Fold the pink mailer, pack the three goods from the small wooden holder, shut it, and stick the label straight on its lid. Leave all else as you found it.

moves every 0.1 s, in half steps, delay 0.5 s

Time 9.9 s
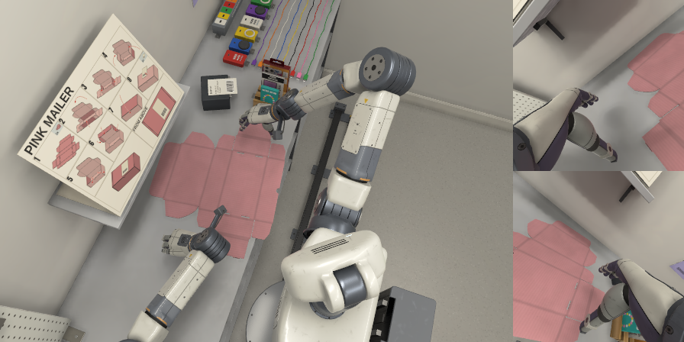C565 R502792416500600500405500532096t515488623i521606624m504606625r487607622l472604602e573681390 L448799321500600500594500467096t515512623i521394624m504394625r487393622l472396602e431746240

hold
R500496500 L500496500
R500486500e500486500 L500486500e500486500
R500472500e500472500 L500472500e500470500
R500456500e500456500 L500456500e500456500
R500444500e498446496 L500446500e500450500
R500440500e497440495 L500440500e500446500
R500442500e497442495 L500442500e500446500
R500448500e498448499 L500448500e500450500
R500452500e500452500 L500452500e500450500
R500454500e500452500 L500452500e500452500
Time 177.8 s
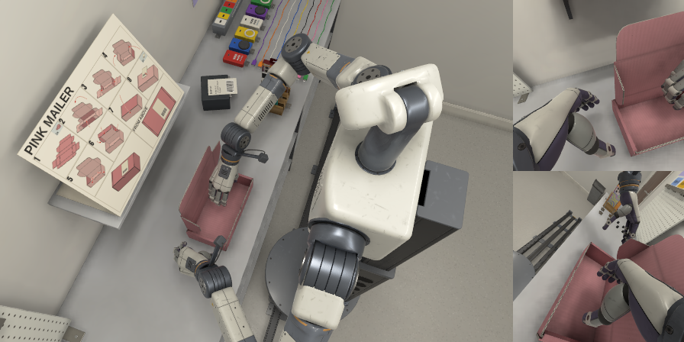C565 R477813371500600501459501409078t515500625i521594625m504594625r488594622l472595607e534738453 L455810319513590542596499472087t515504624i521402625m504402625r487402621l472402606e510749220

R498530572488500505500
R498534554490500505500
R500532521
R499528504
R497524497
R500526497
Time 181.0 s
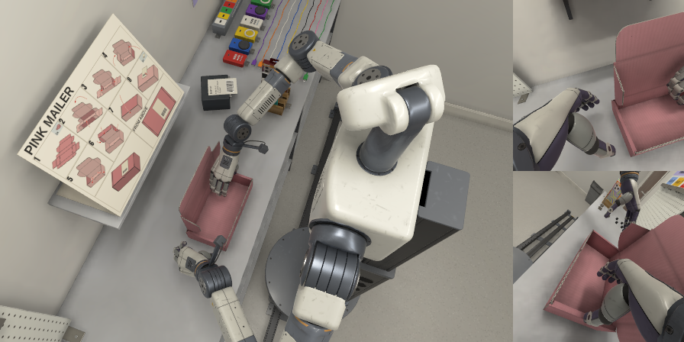C565 R477819382498600496459496409072t512506625i521593625m504593625r488592622l472594608e539736457 L455810320513590542596499472087t515504624i521402625m504402625r487402621l472402606e510749220

R500492500
R500498500m500502500
Rt500496500
hold
hold
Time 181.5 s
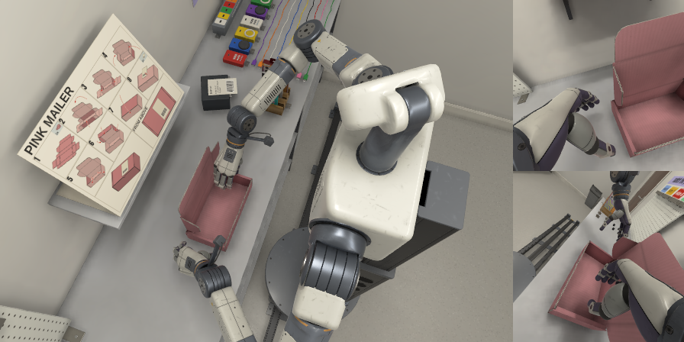C565 R480806381499600497459496409058t515514625i521586626m504588625r488590622l473589609e542731461 L455810319513590542596499472087t515504624i521402625m504402625r487402621l472402606e510749220

hold
hold
L503500500
L505500497
R500502500
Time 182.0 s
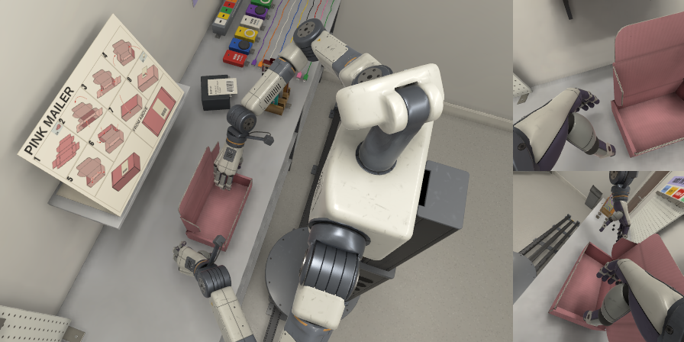C565 R480806381499600497459496409071t515504624i521589625m504590625r488590622l473589609e542731461 L455810320513590542596499472087t515504624i521402625m504402625r487402621l472402606e510749220

hold
hold
hold
hold
Re515524495
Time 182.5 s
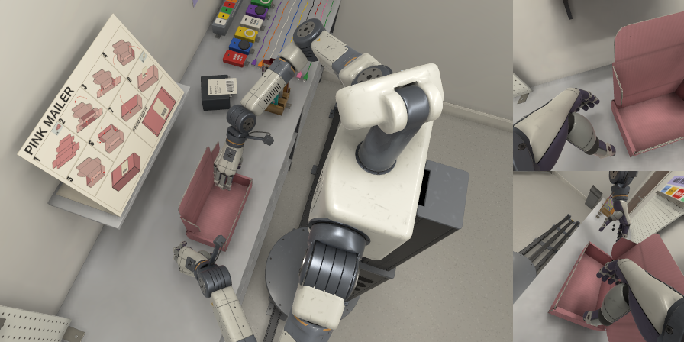C565 R480806381499600497459496409071t515504624i521589625m504590625r488590622l473589609e542731461 L455810319513590542596499472087t515504624i521402625m504402625r487402621l472402606e510749220

Re532548488
Re541562480
R500500500e542564476
Re541562472
Re540564466
Re540562460
Re538564453
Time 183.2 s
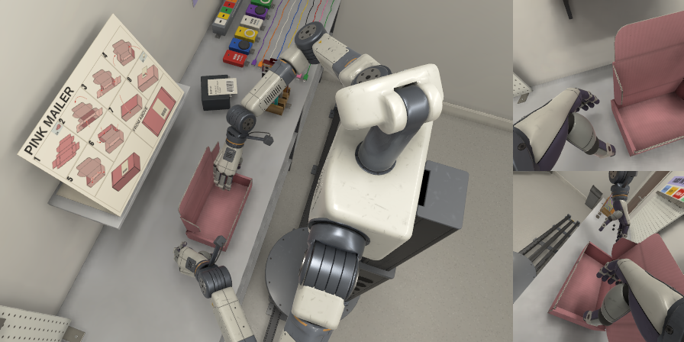C565 R480806381499600497459496409071t515504624i521589625m504590625r488590622l473589609e547738459 L455810319513590542596499472087t515504624i521402625m504402625r487402621l472402606e510749220

R500500500e536564449
Re534564442
Re531564437
Re528562429
Re526560422
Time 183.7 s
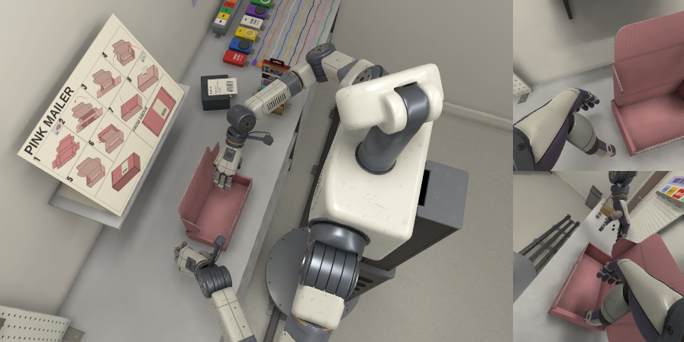C565 R480806381499600496459496409071t515504624i521589625m504590625r488590622l473589609e556752451 L455810319513590542596499472087t515504624i521402625m504402625r487402621l472402606e510748220

Re521556415
Re518552409
Re513548403
Re508534417
hold
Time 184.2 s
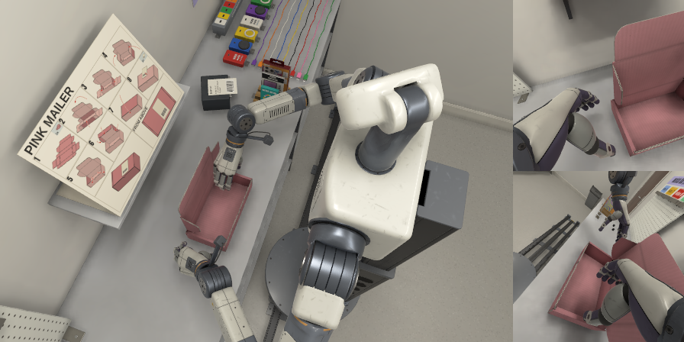C565 R480806381499600496459496409071t515504624i521589625m504590625r488590622l473589609e563767435 L455810319513590542596499472087t515504624i521402625m504402625r487402621l472402606e510749220

hold
hold
R516490540499498504500t500503500i500498500m500498500r500498500l500501500
R534480580496498510500t500506500i500497500r500495500l500498500e550486541
R546472612494498513500t501518499i500490500m500495499e567480553
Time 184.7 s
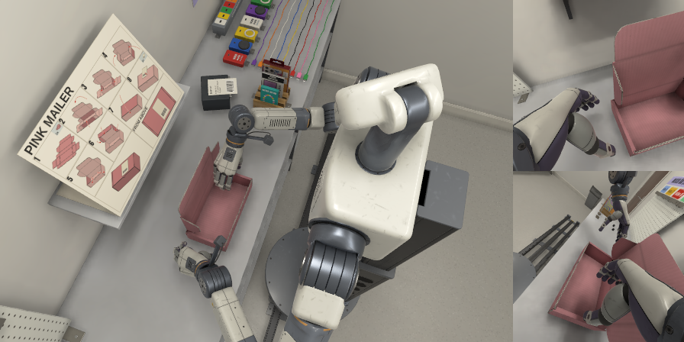C565 R480806381499600496459496409071t515504624i521589625m504590625r488590622l473589609e566776417 L455810319513590542596499472087t515504624i521402625m504402625r487402621l472402606e510748220

R547472610492500512500t500505500i500494500m500495500r500495500l499496500
R544472610492500512500m500495500
R544474608492500512500t500505500i500496500m500498500r500495500l500496500
R544474608494498513500t500515499i500493500m500497500
R546474609495498512500t500503500i500496500m500495500r500495500l500496500e549470535
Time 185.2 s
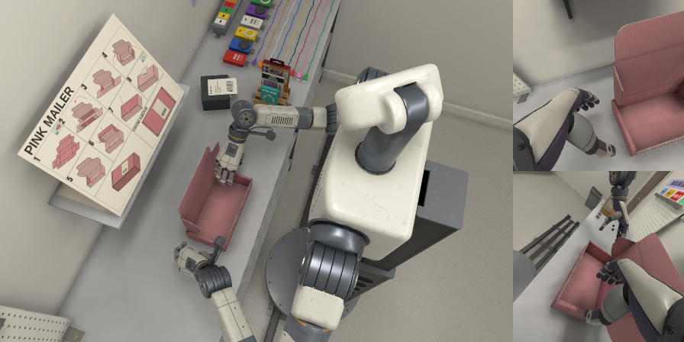C565 R484804390495600495460494409065t515508624i521587625m504588625r488587622l473587609e573774422 L455810319513590542596499472087t515504624i521402625m504402625r487402621l472402606e510749220

R544472610495498512500e542472528
R546474609494500510500t499496500i500498500m500495500r500495500l500496500
R544474610494498510500t500499500i500499500m500499500l500497500
R543476609496498510500t500507499i500496500r500496500l500496500
R542474611498498509500t500502500i500498500m500496500
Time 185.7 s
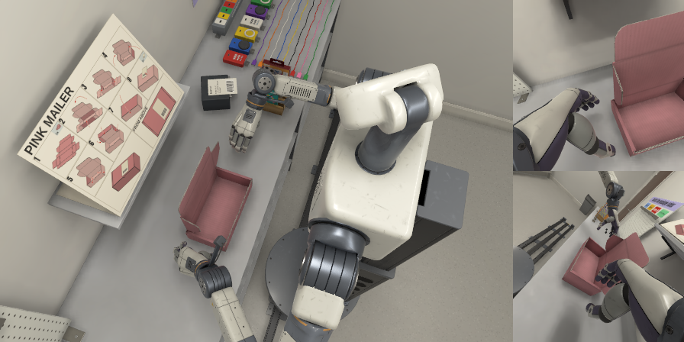C565 R494797415484598489461484409042t516523624i521577625m504582625r488580622l473582609e587767433 L455810319513590542596499472087t515504624i521402625m504402625r487402621l472402606e510749220

R539476611502498507500t500507499i500496499m500497500r500498500l500497500
R536478611509496502500t500499501i500499500m500496500
R533480611514494499500t500505500i500496500m500499500l500499500
R530480611517494496500t501514497i500492499m500497499
R529480613521492494500t500498500i500501500m500499500
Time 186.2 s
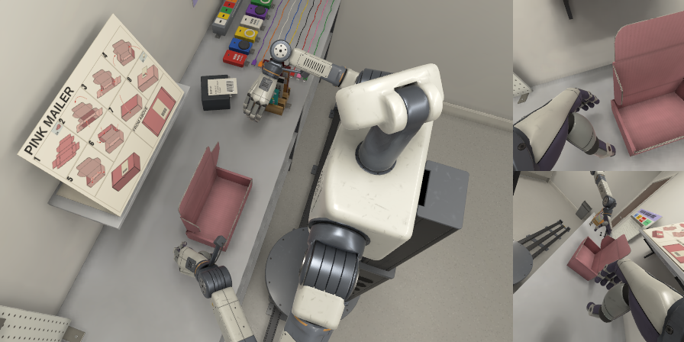C565 R504791441476596485464477410039t515522624i521574625m504577625r488574622l473576609e594760440 L455810319513590542596499472087t515504624i521402625m504402625r487402621l472402606e510749220

R529482613524492494500
R526484607525492493500
R520486589519494493500
R516490567515496495500
R510494540
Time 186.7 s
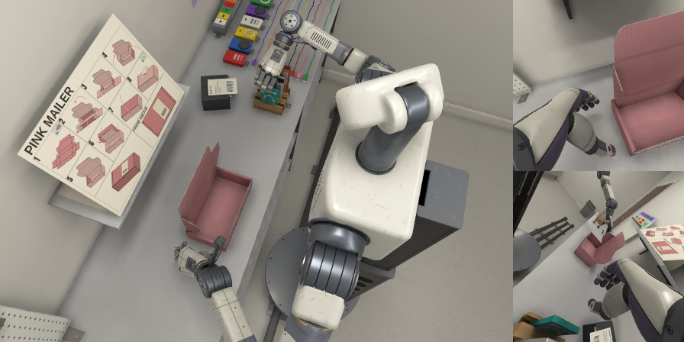C565 R512786467475596491468483407023t516531623i521567624m504572624r488573622l473574609e593750451 L455810319513590542596499472087t515504624i521402625m504402625r487402621l472402606e510749220

R506498521507498498500
hold
hold
hold
hold
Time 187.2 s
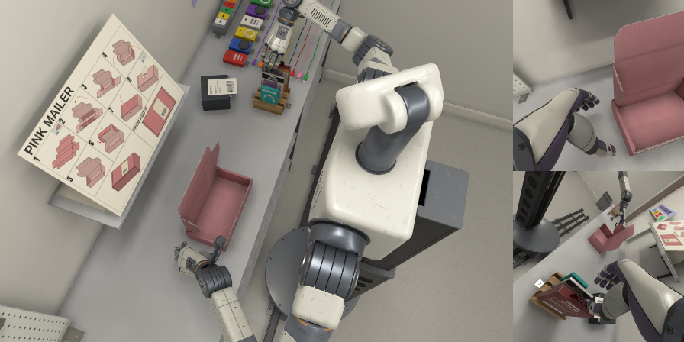C565 R517783489479598505473499404035t515522624i521572625m504572625r488573622l473574609e590741458 L455810319513590542596499472087t515504624i521402625m504402625r487402621l472402606e510749220

hold
R503532500500502500500
R506564500501502498500
R507580498501502498500
R504564501
R503540500
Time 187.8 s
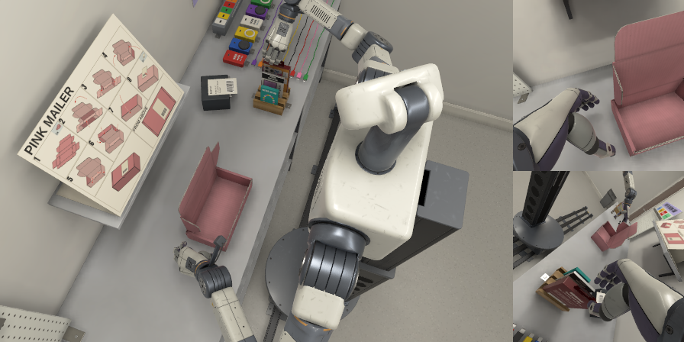C565 R518783490480598507473501404036t515522624i521572625m504572625r488573622l473574609e589741459 L455810319513590542596499472087t515504624i521402625m504402625r487402621l472402606e510749220

R502516501503500500500
R501502498
Rt500505500i500495500m500495500r500494500l500495500
Rt500511500i500489500m500489500r500488500l500489500
Rt500505500i500494500m500495500r500495500l500495500
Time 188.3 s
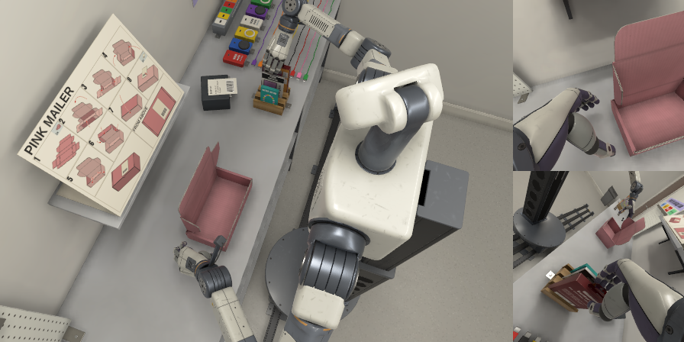C565 R519796491481598508472502404036t515522624i521572625m504572625r488573622l473574609e589745456 L455810319513590542596499472087t515504624i521402625m504402625r487402621l472402606e510749220

Rt500504499m499500500r500496500l500496500
Rt500502500i500497500m500496500r500497500l500497500
R500500500m500496500
Rt500502501m500495500
Rt500502500i500499500m500501500r500497500l500496500
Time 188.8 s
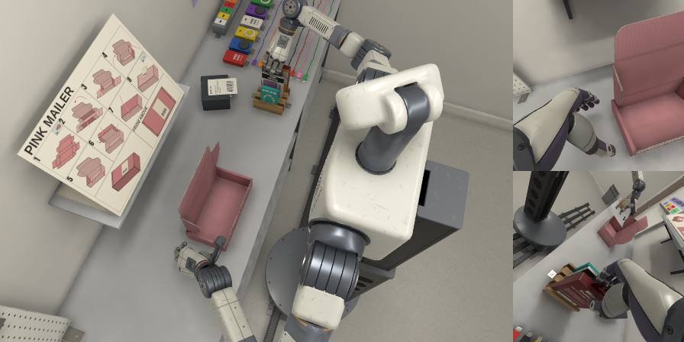C565 R519796490481598509472503404020t515529624i521564625m504564625r488564622l473566609e589745456 L455810319513590542596499472087t515504624i521402625m504402625r487402621l472402606e510749220

Rt501507498i500497499m500500499r500497500
Rt501513496i500494498m500498499
Rr500497499
Rt501513496i500492498m500496499l500498500
Rr500497499
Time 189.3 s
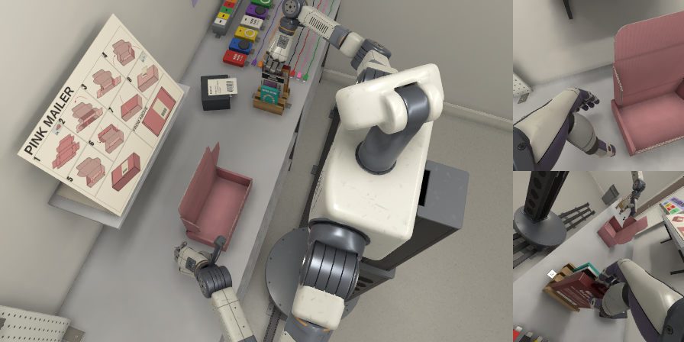C565 R519796490481598509472503404017t515530625i521562626m504562625r488561622l473563609e589745456 L455810319513590542596499472087t515504624i521402625m504402625r487402621l472402606e510749220

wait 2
R500470500
R500440500
R500410500
R500402500502500501500t500512497i499493498e517456523
R498388499t500511497m500498500e520442528
R498380499e522424535
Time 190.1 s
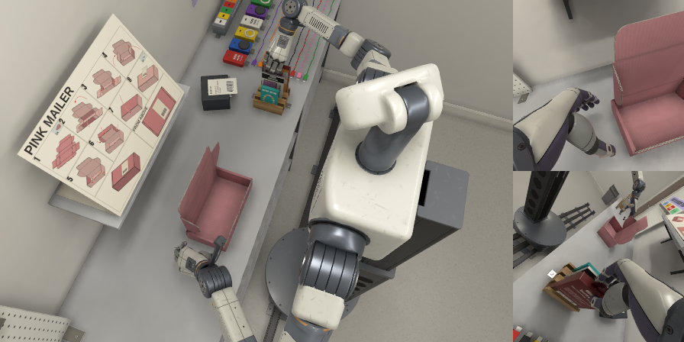C565 R519796490481598509472503404014t516532624i521561625m504561625r487560622l473558609e589745456 L455810319513590542596499472087t515504624i521402625m504402625r487402621l472402606e510749220

R500372497t500510497i500493498e518422534
R498376493t500509497i500494498e516414533
R491396471493500502500t499508497e514436520
R485424442487500502500t499507498i500495498m500499499e512468508
R477462411482500505500t499509498
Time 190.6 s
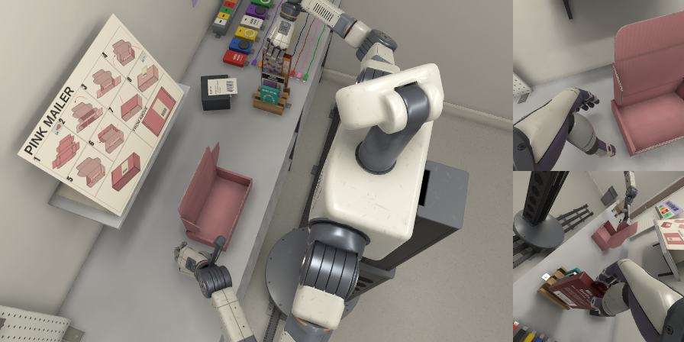C565 R519775490480598510472504404015t516532624i521562626m504561625r487559622l473558609e594734461 L455810319513590542596499472087t515504624i521402625m504402625r487402621l472402606e510749220

R470490394478500507500t500512497i500494498m500498499
R467516386476500509500t500514496i499493498
R464532386476500509500
R465544388478500507500t500513496e504558471
R463552391479500509500t500512496i500492498e502554470
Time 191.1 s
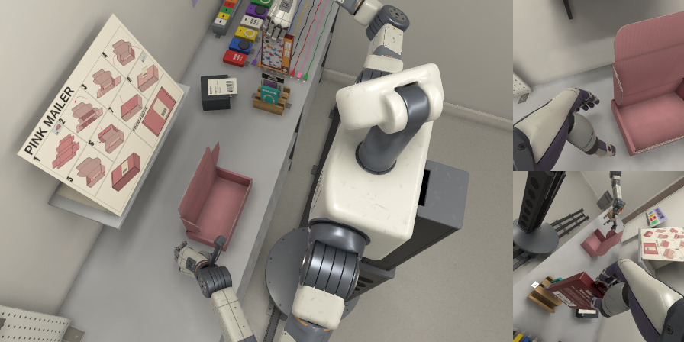C565 R517751483479598505472499404015t515531624i521561625m504561625r487559622l473558609e597723465 L455810319513590542596499472087t515504624i521402625m504402625r487402621l472402606e510749220

R463554391481500507500
R463554393481502507500
R463554393481502507500t499511497
R463554393479502509500
R461554392481500507500t499510497i500493498
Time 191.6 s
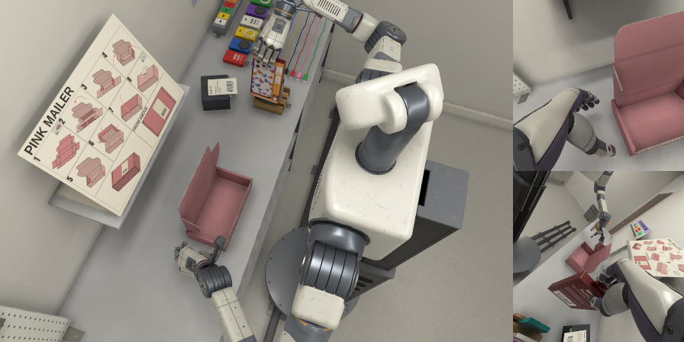C565 R509756456474596488473481406014t515532624i520562625m504561625r487559622l473558609e598736459 L455810319513590542596499472087t515504624i521402625m504402625r487402621l472402606e510749220

R460550391482500508500
R457546391483500507500t499510497i500494498
R456540390486500507500
R451534389489500504500t499509497
R447528387492500503500t499510497
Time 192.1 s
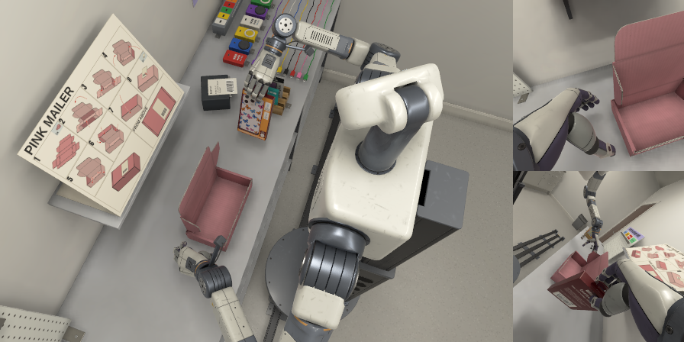C565 R500769431468591474473465410015t515532624i521562626m504561625r487559622l473558609e595750450 L455810319513590542596499472087t515504624i521402625m504402625r487402621l472402606e510749220

R444524388493500502500
R443522386495500503500t499512497
R443520389495502503500i500493498
R444518393495502503500
R454516412
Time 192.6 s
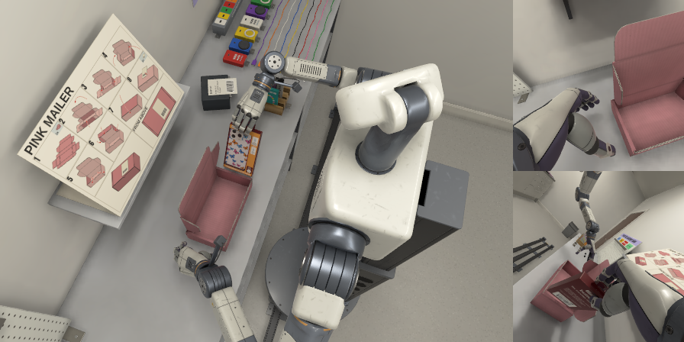C565 R489778404465586464475454415015t515531624i521561625m504561625r487559622l473558609e587762440 L455810319513590542596499472087t515504624i521402625m504402625r487402621l472402606e510749220

R467512437t499510497i499494498
R482508463499500502500
R492502482t499509497i500495498
hold
R500500500
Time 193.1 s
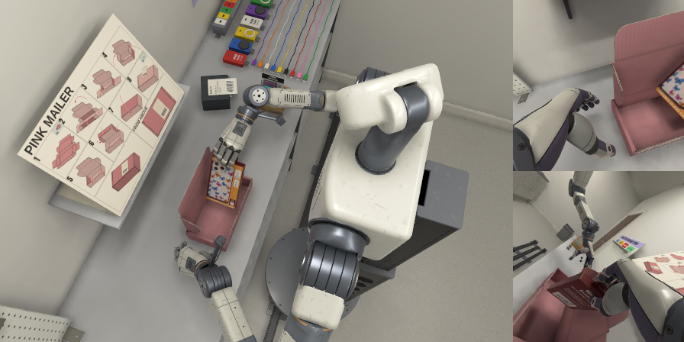C565 R476783378463584460476450417015t515532624i521561625m504561625r487559622l473558609e574772428 L455810319513590542596499472087t515504624i521402625m504402625r487402621l472402606e510749220

Rt500512497i499493498
Rt500513496
Rr501497499
Ri500492498m501497499
hold
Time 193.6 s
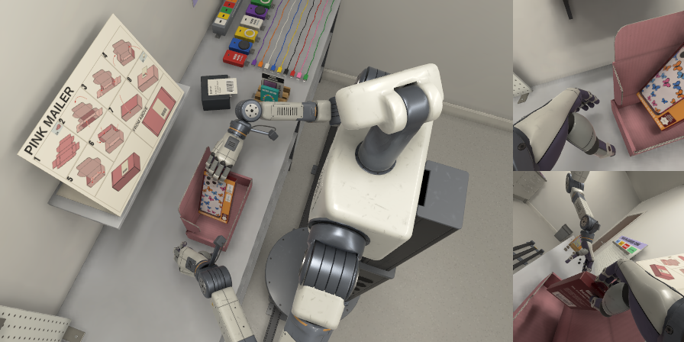C565 R472784371462583460476449417015t515532624i521562625m504561625r487559622l473558609e571773425 L455810319513590542596499472087t515504624i521402625m504402625r487402621l472402606e510749220

R501498498
hold
Rt499511497i500493498
hold
hold
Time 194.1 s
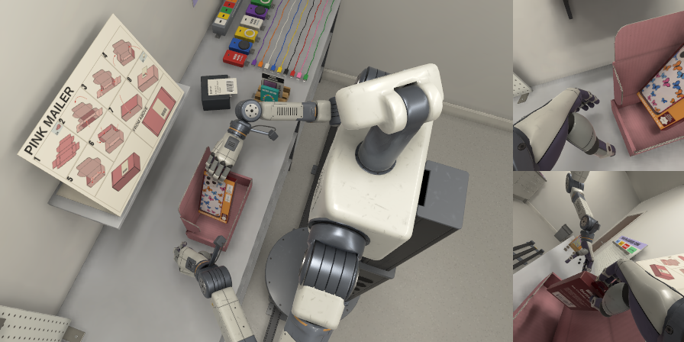C565 R472784371462583460476449417014t515532624i520562625m504561625r488559622l473558609e571773425 L455810319513590542596499472087t515504624i521402625m504402625r487402621l472402606e510749220

R490530481496498502500t499510497i500494498m500498499r500498499
R480560462492494503500
R474580451490492505500
R474574456492494506500
R484562470
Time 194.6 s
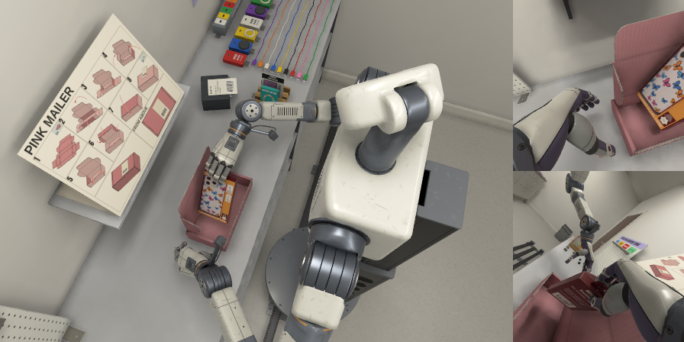C565 R472784371462583460476449417015t515532624i521562626m505561625r488559622l473558609e571773425 L455810319513590542596499472087t515504624i521402625m504402625r487402621l472402606e510749220

R493548483t500508498i500495499r500498499
R500530494498502499500t500503500i500498500m500499500r500499500
R501514498500504497500t500499500i500501500m500501500r500501500l500501500
R503506503501506496500t500497500i500503500m500503500r500504500l500504500
R503504503503506497500t500501500i500500499m500500499r500500499l500501500
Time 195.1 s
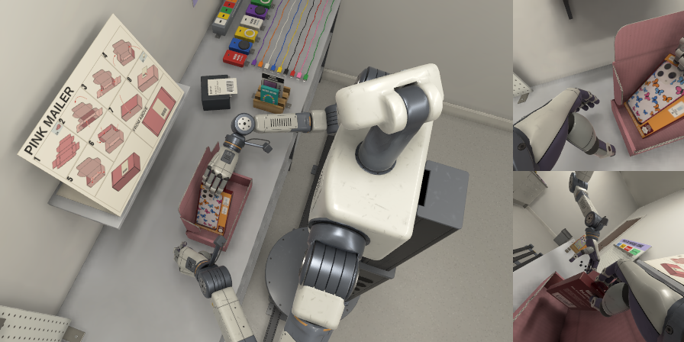C565 R468798363462580453481444419015t515532624i521562625m505561625r488560622l473558609e567777416 L455810319513590542596499472087t515504624i521402625m504402625r487402621l472402606e510749220

R505506504501506496500t500499500i500501500m500502500r500501500l500501500
R505508507t500495500i500506500m500506500r500507500l500507500
R505512510500504497500t500491500i500509500m500509501r500510500l500512500
R507516514t500495500i500505500m500505501r500507500
R507520517t500494500i500506500m500507500r500508500l500510500
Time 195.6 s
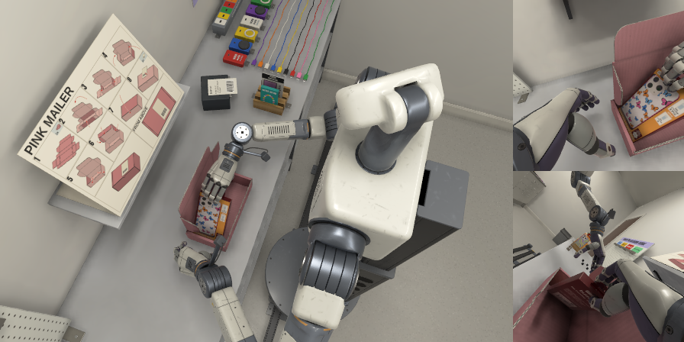C565 R468804362462580454478444420019t515529624i521564626m504563625r488562622l473561609e569777415 L455810319513590542596499472087t515504624i521402625m504402625r487402621l472402606e510749220

R507522519
R507522519t500494500i500506500m500507500r500507500l500507500
R506522521503500500500m500504500r500504500
R507520522t500494500i500506500m500505500r500505500l499506500
R509520524504500498500m500504500r500504500
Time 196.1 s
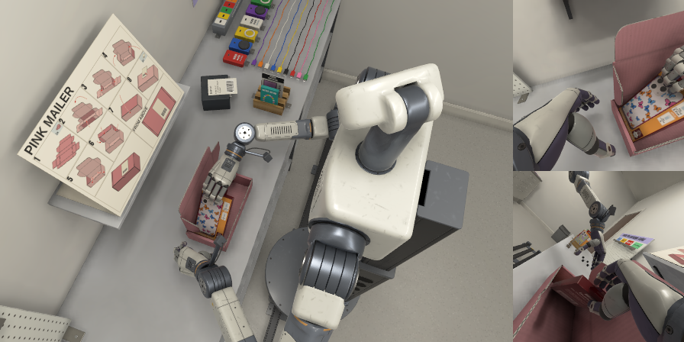C565 R469806364462581456475445421033t515522625i521571625m504570626r488570622l473572610e571777415 L455810319513590542596499472087t515504624i521402625m504402625r487402621l472402606e510749220

R510520525504500498500t500495500i500506500m500505500r500505500l500505500
R509520524504500498500t500496500m500505500r500505500l500504499
R507522519507500498500t500495500i500505500m500505500r500505500l500504500
R507524517508500497500t500495500i500505500m500505500r500505500l500504500
R505526512512500495500t500495500i500505500m500505500r500505500l501501500
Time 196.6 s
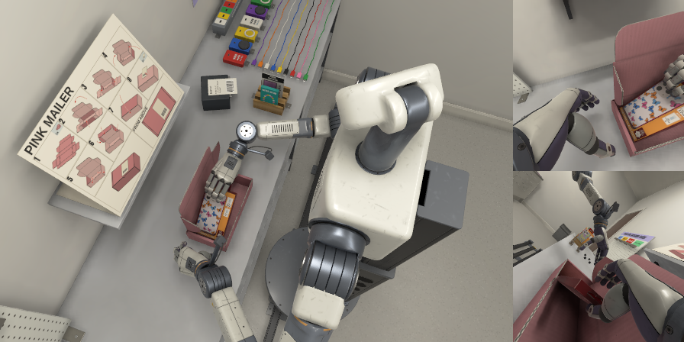C565 R470811369462582457475446420050t515514625i521579626m504579625r487579622l473582610e572777416 L455810319513590542596499472087t515504624i521402625m504402625r487402621l472402606e510749220

R504524511515500495500t500494500i500505500m500505500r500506500l500504498
R503524508515500495500i500504500m500504500l500506498
R503524508515500495500t500494500i500506500m500506500r500506500
R502524507515500495500r500504500l499506498
R502524504515500495500t500495500i499505500m500506500r500505500l499506498
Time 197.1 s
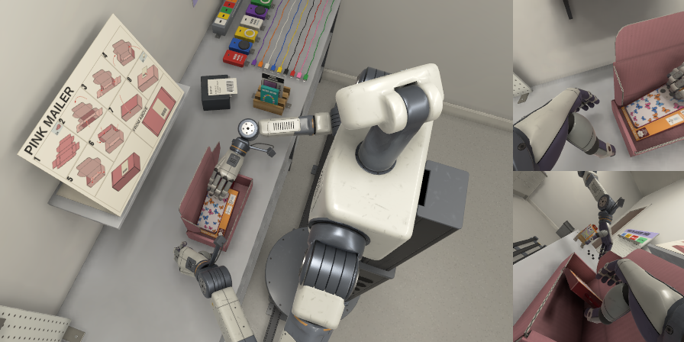C565 R472816373463584461474450417065t515507625i521587626m504587625r487587622l472589609e573776418 L455810319513590542596499472087t515504624i521402625m504402625r487402621l472402606e510749220

R500524500514500496500
R500524497512500495500t500495500i500505500m500505500r500505500l500505498
R498522496512500495500
R498522496512500495500t500495499i500505499m500505500r500506500l500505497
R498524496511500496500t500498499r500504500
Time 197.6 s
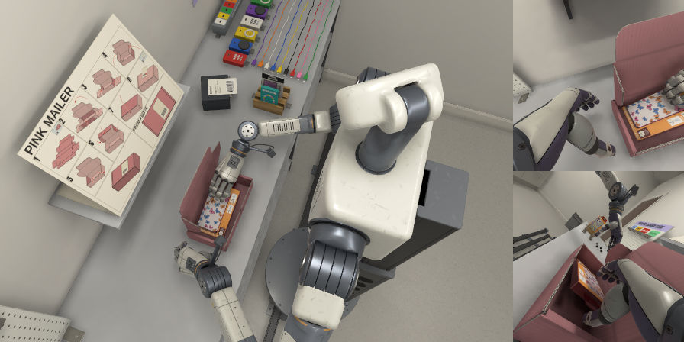C565 R473822376467590472472462412082t515498625i521595626m504595625r487595622l473595607e572775420 L455810319513590542596499472087t515504624i521402625m504402625r487402621l472402606e510749220

R498528496511500496500t500496499i500505499m500505500r500505500l499504498
R500532497514500496500
R500532497514500496500
R501522496511500496500m500501500
R500510497504500498500
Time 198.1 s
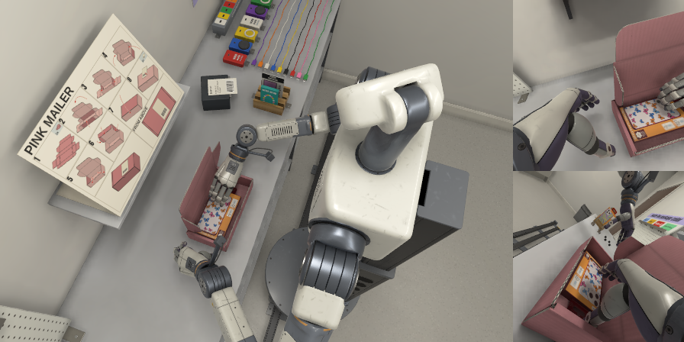C565 R473828376471594481471473408096t515491624i521602625m504602625r487603622l473601604e570775419 L455810319513590542596499472087t515504624i521402625m504402625r487402621l472402606e510749220

hold
hold
hold
R502466501
R504432501e512496513
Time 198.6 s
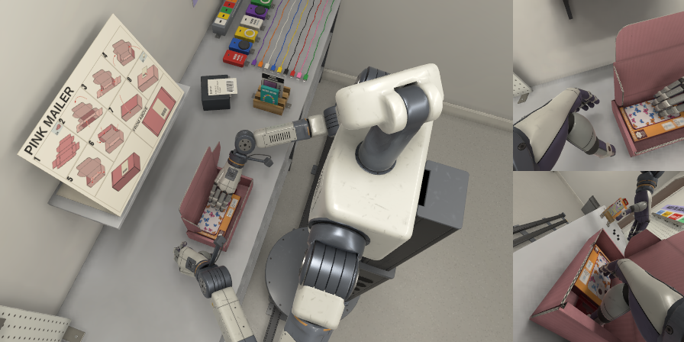C565 R473834375474596490470482406096t515488623i521606624m504606625r487607622l472604602e568776418 L455810319513590542596499472087t515504624i521402625m504402625r487402621l472402606e510749220

R511396502e518492521
R520390501i500497501r500497500l500498501
R525404517t500505502i500494502m500499500
R525430535498500499500t500504501i500495501m500496500r500496500l500498501
R526460549497502500500t500504501m500495500r500497500
R523476552t500505501i500497500m500495500r500496500l500499501
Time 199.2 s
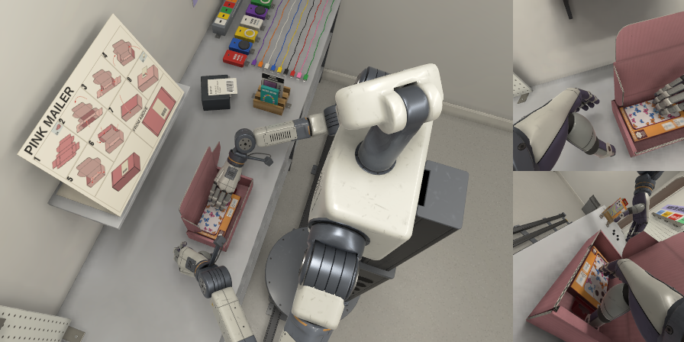C565 R473827375473596490470482406096t515488623i521606624m504606625r487607622l472604602e570775420 L455810319513590542596499472087t515504624i521402625m504402625r487402621l472402606e510749220

R523486552497502500500t500504500m500495500r500496500
R522486551t500506502i500497501m500499500r500495500l501494503
R523488552497500500500t501517503i500491502m500496501r500496500
R523488552497500500500t500506500i500497500m500495500r500496500l500497502
R522486554i500500499m500496500r500496500l500497501e527482521
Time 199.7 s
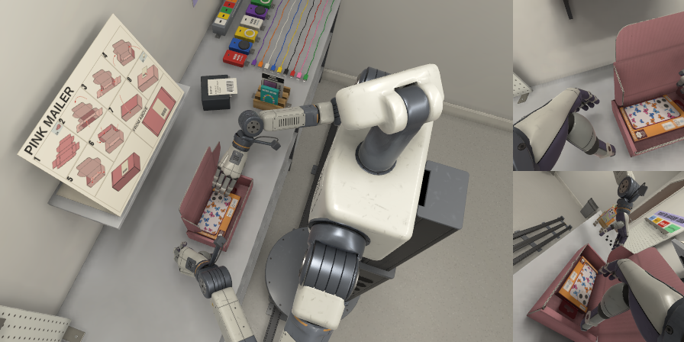C565 R479809382473596489469481407094t515492624i521600625m504602625r487602622l472602604e576771429 L455810319513590542596499472087t515504624i521402625m504402625r487402621l472402606e510749220

R522486551497502500500t500498497i500497498m500496499r500495500l500496502e525482520
R522488551t500497499i500499499m500495500r500495500l500496501e527480521
R523488552t500502500i500497500m500495500r500495500l499496501e527478524
R523488552498500499500t500504500i500495500m500495500r500496500
R523486552497502500500t500503500i500495500m500495500r500495500l500495501
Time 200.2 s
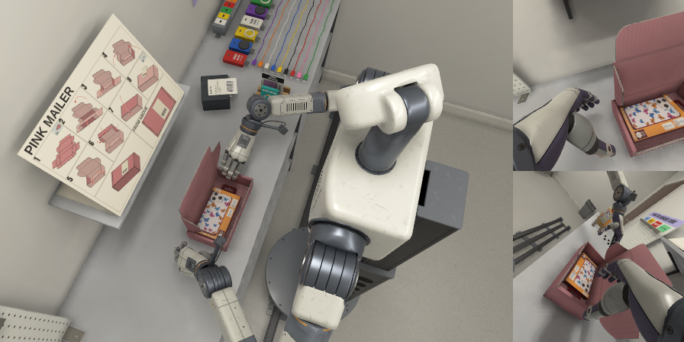C565 R485806394473595487469479407073t515506626i521593627m504595626r487595622l472596607e583766435 L455810319513590542596499472087t515504624i521402625m504402625r487402621l472402606e510749220

R522486551t500502500i500496500m500495500r500496500
R522488551t500503500i500495500m500495500r500495500l500495500
R523488552498500499500i500495500m500495500r500496500
R523488552497500500500t500508500i500495500m500495500r500495500l500496500
R523488552497502500500t500503500i500495500m500495500r500496500l500497500
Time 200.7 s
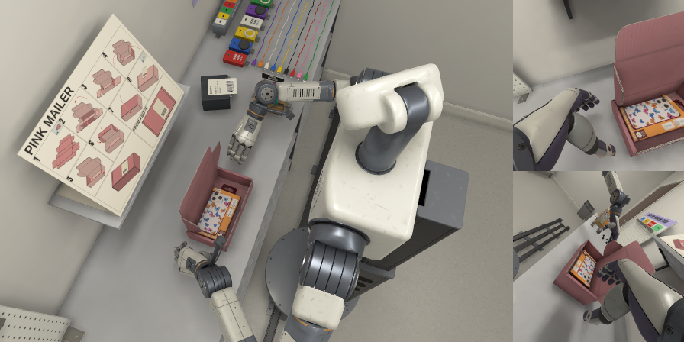C565 R490803406473595486468477408067t515506625i521588625m504588625r487587622l472589609e589761440 L455810319513590542596499472087t515504624i521402625m504402625r487402621l472402606e510749220

R522488551t500508500i500495500m500495500r500495500l500495500
R523486552498502499500t500503500i500495500m500495500r500496500
R525486554t500504500i500495500m500495500r500495500l500495500
R524486555497500500500t500504500i500495500m500495500r500496500l500496500
R525486559t500505500i500495500m500495500r500495500l500495500
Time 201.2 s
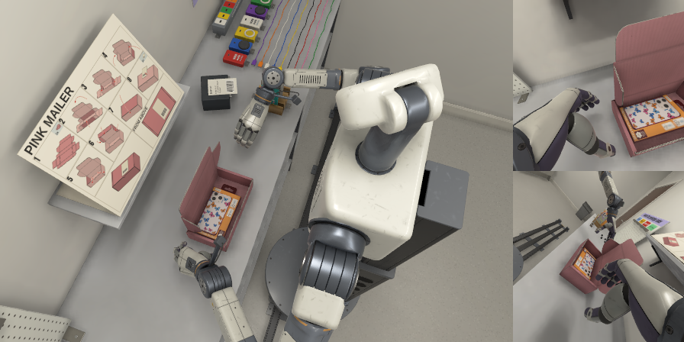C565 R495799418472595484467475409054t515512625i521581625m504580625r487580622l473582609e595756444 L455810319513590542596499472087t515504624i521402625m504402625r487402621l472402606e510749220

R526486568500500500500t500505500i500495500m500496500r500496500l500496500
R528486577504500498500t500506500i500495500m500495500r500495500l500495500
R532484591508498497500t500506500i500496500
R533484605514498496500t500506499m500498500r500497500
R533484614518496495500t501514496i500492498m500496498l500499500
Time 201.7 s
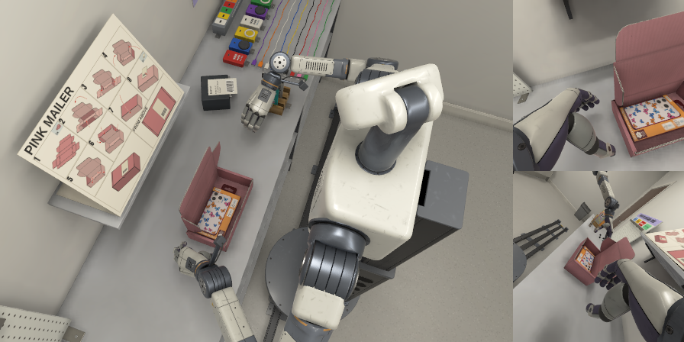C565 R501796431472594483467474409040t515518625i521573625m504572625r488573622l473575609e599751448 L455810319513590542596499472087t515504624i521402625m504402625r487402621l472402606e510749220

R532488618522494493500t500505499i500497500m500498500
R531488620526492491500t500508498i500496499m500497499
R528490617526494491500t499494502i500504501m500501501
R522492596522494493500
R516494570515496495500
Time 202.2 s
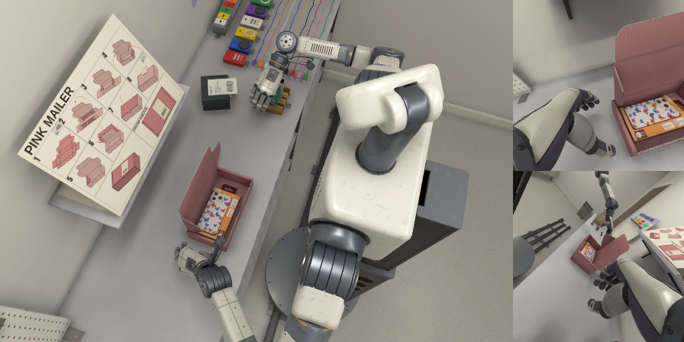C565 R508793451473596488467480408025t515527624i521566625m504567625r488567622l473569609e600743453 L455810319513590542596499472087t515504624i521402625m504402625r487402621l472402606e510749220

R510496540i500501500
R506498521505500497500
hold
hold
hold
